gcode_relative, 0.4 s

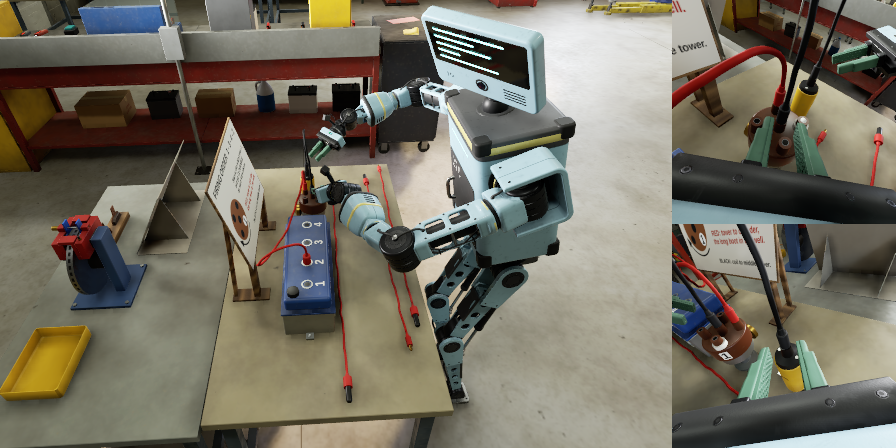R 552 -398 194, 69 56 -46, 64 -77 2, 31. L 542 -166 193, 45 -77 -45, -87 -50 0, 26. Base. Camera 524 1100 1083, -3 -77 -64, -100 5 -1

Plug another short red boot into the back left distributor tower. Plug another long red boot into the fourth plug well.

T1 G91 G1 X-33.2 Y-27.2 Z40.5 A-9.2 B8.8 C4.8 S30.6
T2 G91 G1 X-34.9 Y59.2 Z55.6 A10.4 B6.3 C0.6 S25.6
